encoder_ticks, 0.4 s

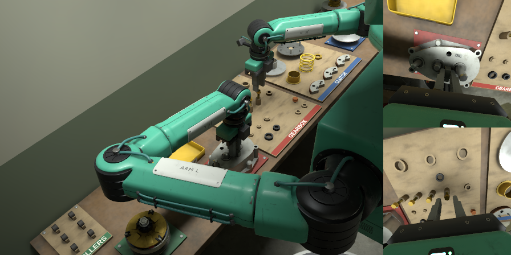R joints 74 55 -77 108 -98 93 -128, 554 -288 86, 0 1 -100, -1 -100 -1, 29. L joints 87 23 -96 118 -97 85 95, 438 18 78, 1 0 -100, -1 -100 0, 14. Torso joints 612. Base. Camera -32 628 880, 54 -51 -67, -75 -66 -10
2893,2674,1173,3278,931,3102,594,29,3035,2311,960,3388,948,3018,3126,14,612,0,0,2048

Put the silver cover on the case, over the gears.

2876,2672,1166,3274,915,3084,590,0,3044,2310,970,3391,966,3027,3127,29,612,0,0,2048
